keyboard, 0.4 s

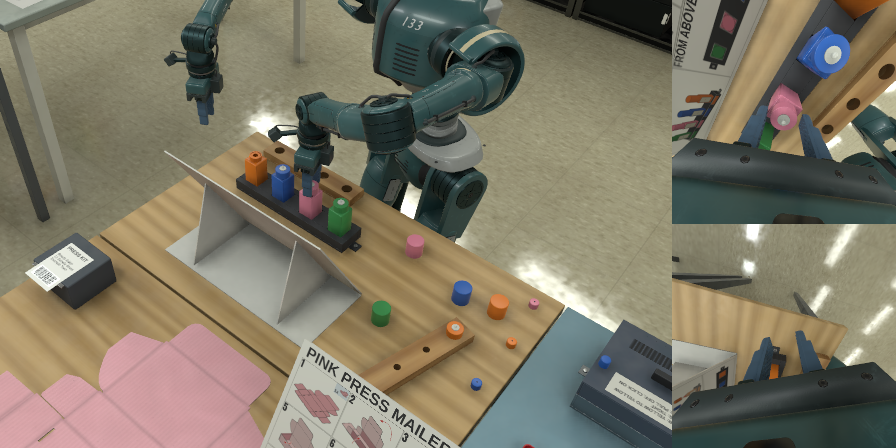R -275 1053 1446, 1 100 -1, 19 1 98, 33. L -11 1085 1236, 0 100 -1, 32 1 95, 45. Base. Camera 2050, 3 70 71, 100 -4 0

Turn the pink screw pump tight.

L> f1 q46
